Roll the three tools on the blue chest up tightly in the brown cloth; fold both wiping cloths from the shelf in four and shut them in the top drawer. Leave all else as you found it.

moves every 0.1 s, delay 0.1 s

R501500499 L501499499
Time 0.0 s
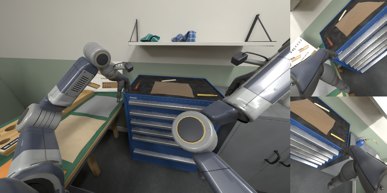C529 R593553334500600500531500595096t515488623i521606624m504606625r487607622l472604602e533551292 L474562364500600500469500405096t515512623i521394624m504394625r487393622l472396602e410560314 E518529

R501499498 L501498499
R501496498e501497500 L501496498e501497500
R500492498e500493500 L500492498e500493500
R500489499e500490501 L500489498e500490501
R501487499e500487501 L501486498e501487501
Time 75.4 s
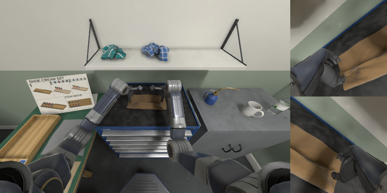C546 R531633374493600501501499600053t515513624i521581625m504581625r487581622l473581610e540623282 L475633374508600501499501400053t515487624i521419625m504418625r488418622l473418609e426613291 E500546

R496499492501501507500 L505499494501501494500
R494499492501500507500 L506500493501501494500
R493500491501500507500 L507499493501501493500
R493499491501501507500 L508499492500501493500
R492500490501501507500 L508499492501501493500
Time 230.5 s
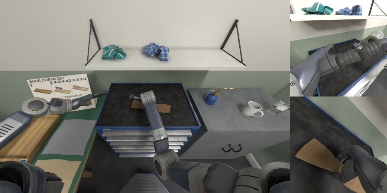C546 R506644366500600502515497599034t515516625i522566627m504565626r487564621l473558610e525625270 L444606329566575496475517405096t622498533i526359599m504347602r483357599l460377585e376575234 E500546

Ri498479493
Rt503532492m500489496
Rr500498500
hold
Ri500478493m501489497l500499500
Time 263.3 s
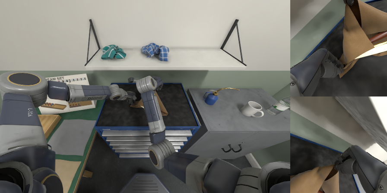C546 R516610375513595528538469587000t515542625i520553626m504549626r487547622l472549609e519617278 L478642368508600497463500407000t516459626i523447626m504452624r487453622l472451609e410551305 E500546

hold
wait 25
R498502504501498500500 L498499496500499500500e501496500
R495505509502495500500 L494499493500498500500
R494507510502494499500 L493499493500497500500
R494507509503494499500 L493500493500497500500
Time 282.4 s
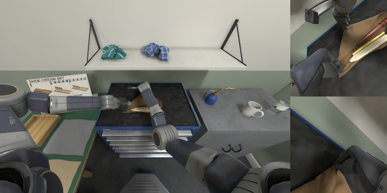C546 R497643404500597524500476597000t515542625i520553626m504549626r487547622l472549609e524608292 L465644356509600499490500401000t516459626i523447626m504452624r487453622l472451609e398555295 E500546

hold
L500501499
hold
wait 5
R501499500 L501500497
Rt502517493i501491496m500497497r500504501l499504501 L500500496t501481493i497511496m500500499r500496500l499496500
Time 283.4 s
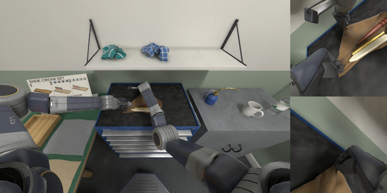C546 R497643404500597524500476597000t515542625i520553626m504549626r487547622l472549609e524608292 L465644356509600499490500401000t516459626i523447626m504452624r487453622l472451609e397555295 E500546

R501499500t501500498i501504500m500510500r499513501l499512501 L500500495t500499497i498495500m500489501r499487501l499488501
R501499500t500485499i501517501m500522502r500519501l499520501 L500500495t500514499i499487500m500485501r499481501l499481501
R501498500t500481499i500514499m501517500r500518499l500515500 L501500496t500518499i499484499m501481501r500481501l501482500
Rt500482500i500513499m501513499r501511499l500510499 L501500496t500518500i499483499r501489499l501489499
R501498500t500492500i500504499m500504498r500506499l502505499 L501500496t499510500i498488498r501495499l501494499
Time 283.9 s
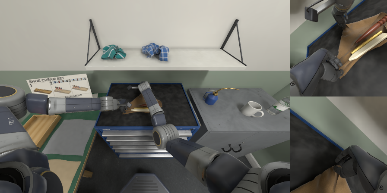C546 R497643404500597524500476597024t515529624i521567626m504567626r487566622l471568610e524608292 L465645354509600499490500401021t516471624i522434626m504435625r487433623l471432610e397556294 E500546

L501500496t499506500i499497499m500496501
Rr500501500l501502500 Li500502500m499497501r500499500
Rm500499500 Lt500499500i501499501r500502500l501502500
L501500498t501489499i500501500m500501500
Lt501480496i500505499m500504499
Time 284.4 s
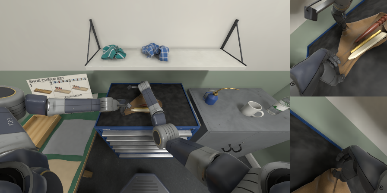C546 R497642405500597524500476597031t515524624i521569625m504570625r487570621l472571609e524607293 L465645353509600499490500401033t515477624i521428625m504430625r488432622l472429609e396556294 E500546

Lt502476493i500510497m500506498l500501500
Lt501485496i500508499r500501500l500502500
Lt499515503i500498501m500497501r500497500l500498500
Lt498521506r500497500
R502498498 L502498499
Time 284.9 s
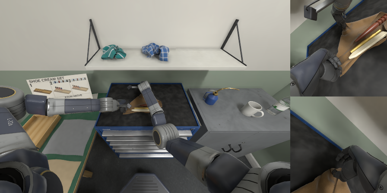C546 R497642405500597524500476597031t515524624i521569625m504569625r487570621l472571609e524607293 L465645353509600499490500401014t516463622i521434625m504434624r488432622l473430609e396556294 E500546

R505489496502497500500 L501490501500504501500e504486502
R508479493504493500500 L500482503501509501500t500503500e503473499
R513480490503490501500 L501483505502512501500
R517488489502488501500 L503490505502512501500
R521493489502488501500 L506495508502512501500
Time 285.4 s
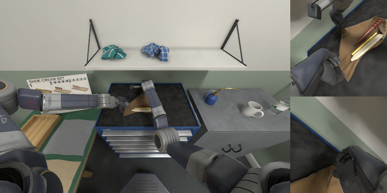C546 R501635402497596528489471595031t515524624i521569625m504569625r487570621l472572609e527613289 L465639355508600500476502403030t515476624i521431625m504431625r488430622l473429609e398547294 E500546

R523495488501488501500 L507497510503512501500
R526496488501488501500 L507497510503512501500
R526496487502488501500 L509497510502512501500
R526497487502488500500 L509498511503512501500e513495509
R526498487501488500500 L510498510503512501500e505507506
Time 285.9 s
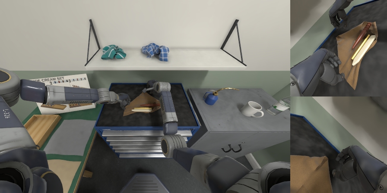C546 R514633396489595530468468589031t515524624i521569625m504569625r487570621l472572609e536620285 L469638361506600503454505411030t515476624i521431625m504431625r488430622l473429609e404541298 E500546

R523498488501488501500 L511498509503511501500e501513505
R521498489501488501500 L511499508503512500500e498518504
R519500489501488500500 L510500507502512501500e494526502
R518500490500488500500 L510500506502512501500e493531501
R517499490500487501500 L511500505501512501500e496532502
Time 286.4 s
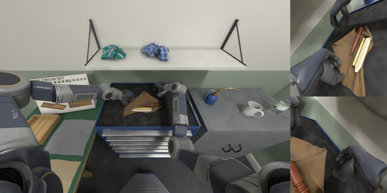C546 R525633390482594529448466578031t515524624i521569625m504569625r487570621l472572609e544622285 L474637367506600506435508424030t515476624i521431625m504431625r488430622l473429609e402552299 E500546

R516499490500487501500 L513500505500512501500e501531504
R516500491500488500500 L514501504500513500500e505527506
R516500491500488500500 L515501503500513500500e509524507
R515500491499488500500 L516501503500512501500
R514500491500488500500e508493511 L516502503500512501500
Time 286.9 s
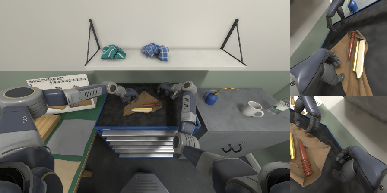C546 R534633385475594524431465564031t515524624i521569625m504569625r487570621l472572609e550620289 L482639370506600504419507442030t515476624i521431625m504431625r488430622l473429609e405566302 E500546

R512501491500488500500 L517503503500513501500
R511501492499488500500 L517502504500512501500
R508500494500492500500 L517502503499512501500
L517503502499512502500
L518505502499511504500e528503513
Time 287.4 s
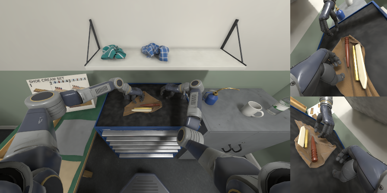C546 R539633381471594519420465549031t515524624i521569625m504569625r487570621l472572609e553617292 L491640372505600501407505463030t515476624i521431625m504431625r488430622l473429609e415573307 E500546

L519506502499509505500e532499515
R500500499 L513504501499506504500e524500510
L505501500e511500504
Le504502501
hold
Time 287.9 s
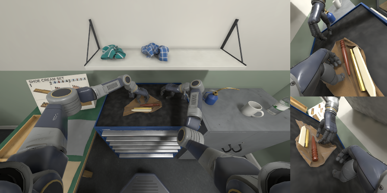C546 R539633381471594519420466550031t515524624i521569625m504569625r487570621l472572609e553616292 L497642373498600499403498474030t515476624i521431625m504431625r488430622l473429609e424573311 E500546

hold
hold
hold
R500499499 L500499498
R499499499
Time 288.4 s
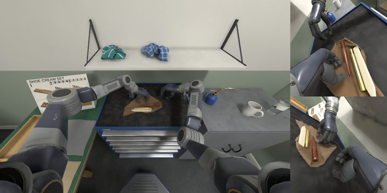C546 R539634381471594519420466550031t515524624i521569625m504569625r487570621l472572609e553617292 L497642373499600499403499474030t515476624i521431625m504431625r488430622l473429609e424573311 E500546

hold
L499499499
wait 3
L500499498
L500500498
L499502498
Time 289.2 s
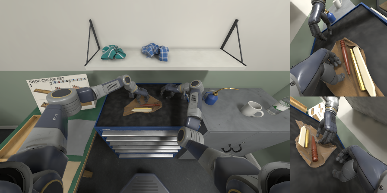C546 R539634381471594519420466550031t515524624i521569625m504569625r487570621l472572609e553617292 L497642373499600499403499474030t515476624i521431625m504431625r488430622l473429609e423573311 E500546

L499504497
L499505497
L499504498
hold
L500500498
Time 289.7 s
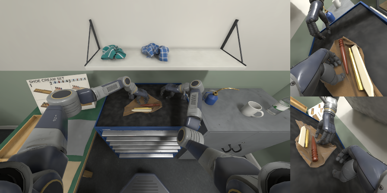C546 R539634381471594519420466550031t515524624i521569625m504569625r487570621l472572609e553617292 L496644372499600500403499474030t515476624i521431625m504431625r488430622l473429609e423575311 E500546

hold
hold
L501500499t500498500i500501500m500502500r500503500l500502500
L503500499t500495500i500504500m500504500r500505500l500505500
L503500499m500504500r500505500
L503500500t500496500i500504500m500504500r500505500l500505500
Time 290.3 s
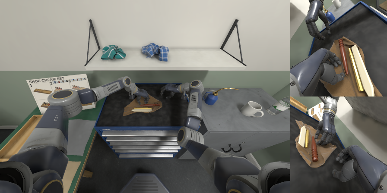C546 R539634381471594519420466550031t515524624i521569625m504569625r487570621l472572609e553617292 L497645373499600500403499474023t515473624i521434625m504434625r488434622l473433609e424575311 E500546

L503499500t500496500i500504500m500504500r500505500l500505500
L503499499t500496500i500504500r500505500l500505500
L503499499t500496500i500504500m500504501r500505500l500506500
L503499499t500496500i500504500m500504501r500505500l500506500
L503500500t500496500i500504500m500504500r500505500l500506500
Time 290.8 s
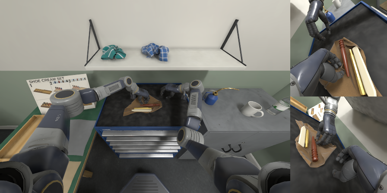C546 R539634381471594519420466550031t515524624i521569625m504569625r487570621l472572609e553617292 L499645373499600499403499474012t515467624i521440625m504441625r488442622l472441609e426575311 E500546

L503500500t500496500i500504500m500505500r500505500l500506500
Lt500496500i500504500m500505500r500506500l500506500
Lt500495500i500505500r500506500l500506500
Lt500495500i500505500m500505500r500506500l500505500
Lt500495500i500505500m500505500r500505500
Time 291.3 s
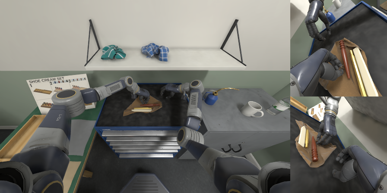C546 R539634381471594519420466550031t515524624i521569625m504569625r487570621l472572609e553617292 L500645373499600500403499474000t515462625i521446626m504447625r487450622l472450610e426575312 E500546

Lt500494500i500505500m500505500
Lt500493500i500506499m500505500
Lt500493499m500502499
Lt500488496i499508497m500504498
Lt501479493i499513495m501506497
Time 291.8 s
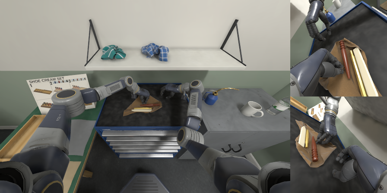C546 R539634381471594519420466550031t515524624i521569625m504569625r487570621l472572609e553617292 L500644373499600500403499474000t515461626i521447626m504451626r487453622l472451610e426575312 E500546

L499500499t502475491i498515494m501508497
L498496499501500498500
L496493500502500495500
L495491501502500493500
L496491501501500493500
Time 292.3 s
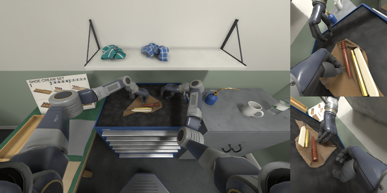C546 R539634381471594519420466550031t515524624i521569625m504569625r487570621l472572609e553617292 L499642374505600502404505474000t514461626i519447626m504452626r487453622l472451610e423576310 E500546

L498493500501500496500
hold
L500499499
hold
hold
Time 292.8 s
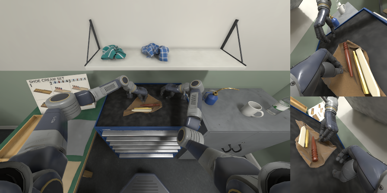C546 R539634381471594519420466550031t515524624i521569625m504569625r487570621l472572609e553617292 L498641374509600502404509474000t514461626i519447626m504452626r487453622l472451610e421577309 E500546

hold
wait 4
L488493505503498496500
L475487511505497492500e481506490
L469487513506497490500e480509488
L469490513507497490500e483514487
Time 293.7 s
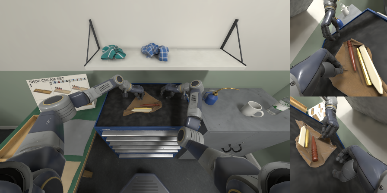C546 R539633381471594519420466550031t515524624i521569625m504569625r487570621l472572609e553617292 L490636379518598509406520472000t514461626i519447626m504452626r488453622l472451610e414579305 E500546

L469494514507496490500e487517487
L470498514507496491500
L471502514507495492500
L471505515507495492500
L471507515506495492500
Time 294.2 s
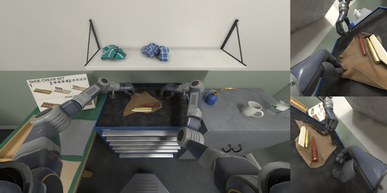C546 R539634381471594519420466550031t515524624i521569625m504569625r487570621l472572609e553617292 L473636389533591524414540468000t514461626i519447626m504451626r488453622l472451610e409590298 E500546

L472510514506494493500
L473513513506494495500
L476515511505495497500e508508501
L487510506503497499500
hold
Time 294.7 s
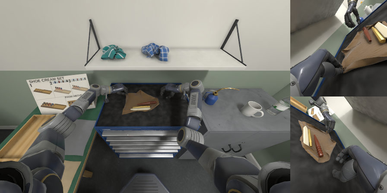C546 R539633381471594519420466550031t515524624i521569625m504569625r487570621l472572609e553617292 L461642396538585536421550465000t514461626i519447626m504451626r488453622l472451610e412596296 E500546

hold
hold
hold
hold
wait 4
R481501504497495496500
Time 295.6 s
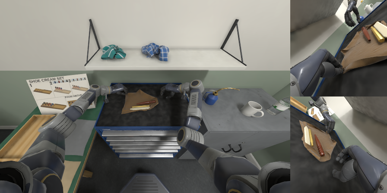C546 R539633381471594519420466550031t515524624i521569625m504569625r487570621l472572609e553617292 L461642396538585536421550465000t514461626i519447626m504451626r488453622l472451610e411596296 E500546

R462503509495490491500
R455505509495489489500
R456506506496489489500
R456507503496489490500
R456508500496490490500
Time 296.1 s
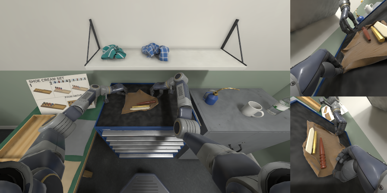C546 R516637385487599505407486534031t515524624i521569625m504569625r487570621l472572609e547605302 L461642396538585536421550465000t514461626i519447626m504451626r488453622l472451610e412596296 E500546

R457510498497492490500
R461511498498493491500
R475509498499495494500
R491506499500499497500
R499506499
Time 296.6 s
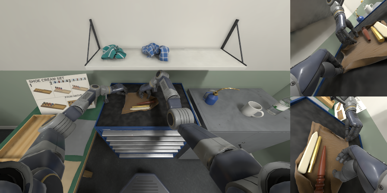C546 R500643385502600500403502524031t515524624i521569625m504569625r487570621l472572609e540595307 L461642396538585536421550465000t514461626i519447626m504451626r488453622l472451610e412596296 E500546

R500505498500500500500
hold
R500500498
hold
hold
